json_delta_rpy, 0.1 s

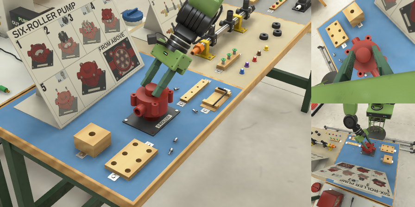R 773 76 99, 23 59 -78, 93 -36 0, 47. Camera 179 902 795, 46 -66 -59, -82 -58 1

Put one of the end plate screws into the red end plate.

{"arm": {"position": {"x": 2.0, "y": -11.2, "z": 3.8}, "rotation": {"roll": -2.5, "pitch": 0.9, "yaw": 0.0}, "grip": 0.35}}
